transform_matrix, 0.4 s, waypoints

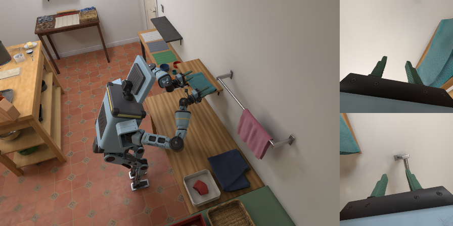R 687 -154 1260, 97 17 17, -17 -3 99, 50. L 648 71 1259, 97 19 18, 17 3 -98, 51. Base. Camera 84 -1254 2349, 18 66 -73, 95 -31 -4
right matrix: -0.171 -0.170 0.970 0.687 0.985 -0.026 0.169 -0.154 -0.004 0.985 0.172 1.260; gripper: 0.050
left matrix: 0.190 0.174 0.966 0.648 -0.982 0.029 0.187 0.071 0.004 -0.984 0.176 1.259; gripper: 0.051
base: 0.000 0.000 0.000

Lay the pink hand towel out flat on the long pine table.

right matrix: -0.172 -0.170 0.970 0.688 0.985 -0.026 0.170 -0.153 -0.003 0.985 0.172 1.260
left matrix: 0.190 0.174 0.966 0.648 -0.982 0.030 0.188 0.071 0.004 -0.984 0.176 1.259
base: 0.003 -0.049 -0.017
